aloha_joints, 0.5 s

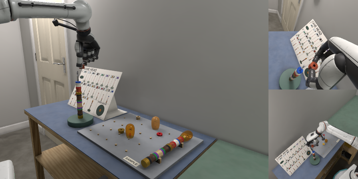R joints -17 3 82 3 82 -62, 542 271 304, -9 5 -99, 59 80 -1, 11, tips 24 42 154, 25 86 156, 9 64 89, -14 60 79, -31 59 72. Torso joints 328. Base. Camera 220 -689 429, 54 80 -24, 83 -56 0
[-0.298, 0.055, 1.429, 0.055, 1.432, -1.078, 0.08, 0.024, 0.042, 0.154, 0.025, 0.086, 0.156, 0.009, 0.064, 0.089, -0.014, 0.060, 0.079, -0.031, 0.059, 0.072, 0.328, 0.000, 0.000, 0.000]

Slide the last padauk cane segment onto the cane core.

[-0.318, 0.032, 1.461, 0.053, 1.414, -1.055, 0.00, 0.025, 0.048, 0.153, 0.026, 0.080, 0.154, 0.009, 0.064, 0.089, -0.014, 0.061, 0.079, -0.030, 0.059, 0.072, 0.328, 0.000, 0.000, 0.000]
